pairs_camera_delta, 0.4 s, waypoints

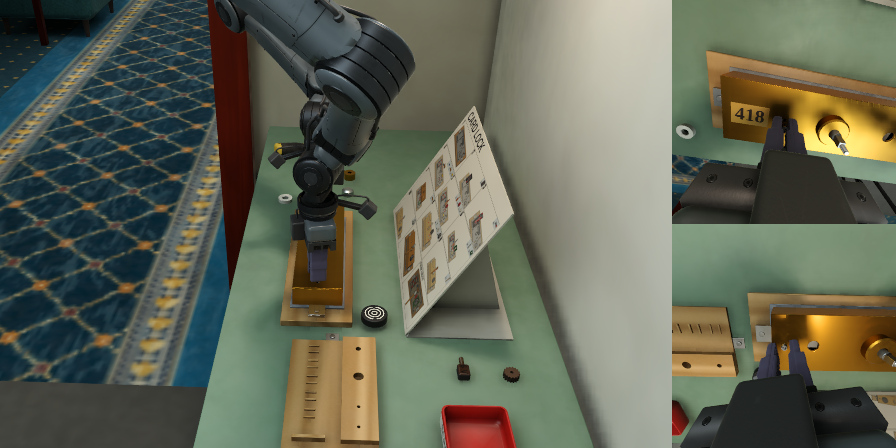R -34 83 1276, -2 84 54, -19 -53 82, 16. L -32 -20 1446, -2 84 54, -2 54 -84, 8. Base. Camera 849, 2 -84 -54

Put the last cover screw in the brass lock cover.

R: position x=+0 y=+0 z=+0 | L: position x=+5 y=+1 z=-1 grip=-8 | base forward=+0 left=+0 turn_left=+0.0
